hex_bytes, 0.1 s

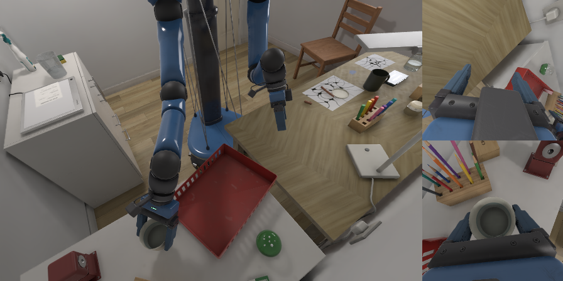R -207 588 135, -26 77 -59, -92 0 40, 84. L 224 542 516, 21 87 -45, -30 -38 -87, 94. Camera 1434, -6 77 63, 100 8 0

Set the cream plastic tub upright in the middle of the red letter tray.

7907067AA8008008001F5800800800800800800000
